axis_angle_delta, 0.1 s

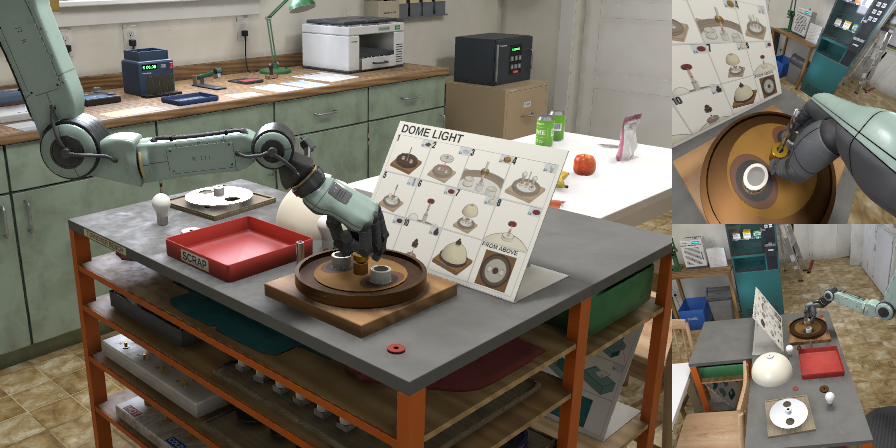R 652 -161 93, 23 25 -94, 73 -68 0, 23, tips 20 27 149, 20 86 150, 8 52 89, -13 48 80. Base. Camera 147 -1456 606, 32 90 -31, 94 -33 -1

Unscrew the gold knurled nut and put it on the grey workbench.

position: 0.0 0.1 -0.1; rotation: 0.00 0.00 -1.00 11.4; gripper: 2.2; thumb: 0.0 0.1 0.0; index: 0.0 0.0 -0.1; middle: 0.0 0.0 0.0; ring: 0.0 0.0 0.0
base: 0.0 0.0 0.0
